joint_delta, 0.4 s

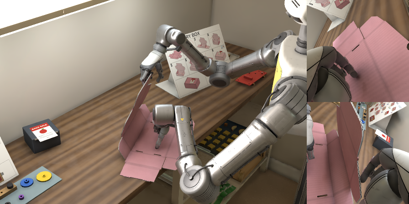R joints 41 26 -11 108 59 -102 -3, 640 -166 176, -9 3 -100, 61 79 -4, 30, tips 14 19 122, 16 82 123, 7 47 80, -11 44 72. L joints 37 34 -51 116 52 -66 -17, 552 22 17, 19 0 -98, -10 99 -2, 53, tips 11 -3 133, 16 -97 135, 7 -47 79, -10 -44 70. Torso joints 770. Base. Camera 223 1409 1063, 22 -83 -52, -96 -26 2

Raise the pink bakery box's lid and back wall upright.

R515575469463689538376499t500500500i501498499m500499500r499499500 L496496494487494501499499t500498501i501500500m500500500r500501499 T499 B500500500
